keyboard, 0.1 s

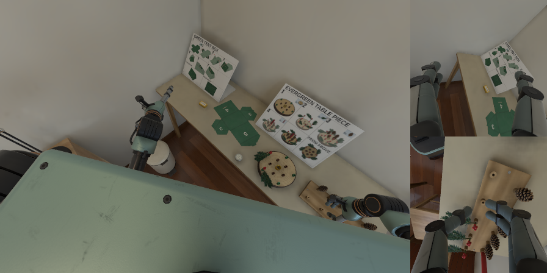R 565 758 20, 1 100 -1, 45 0 89, 23, tips 0 -20 145, 12 20 147, -12 20 147. L -212 523 465, -12 38 92, 83 -47 30, 126, tips 0 75 145, 12 -74 147, -12 -74 147. Base. Camera 873, 0 89 46, 100 0 0

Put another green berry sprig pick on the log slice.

R> d16 s12 x1
